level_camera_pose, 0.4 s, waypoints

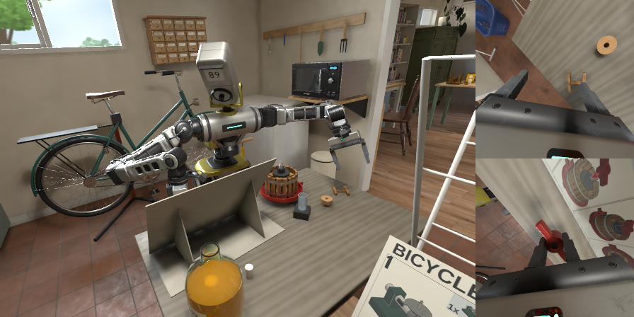R -227 500 732, 0 100 0, 24 0 -97, 29. L 432 416 875, 28 91 -31, -82 39 42, 100. Base. Camera 570, -2 39 92, 100 6 0
R443625433500600500524500403029 L608604469528591469418539542100 B500500500

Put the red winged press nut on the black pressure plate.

R471613444499600501567501426010
